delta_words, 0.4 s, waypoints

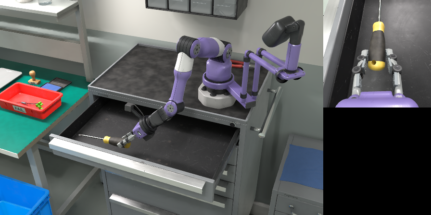R -171 904 1126, -74 65 13, 27 12 95, 33. Camera 963, -2 56 83, 100 4 0

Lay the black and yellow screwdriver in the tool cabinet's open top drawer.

R right 1 down 34 tipaway 0 close 10
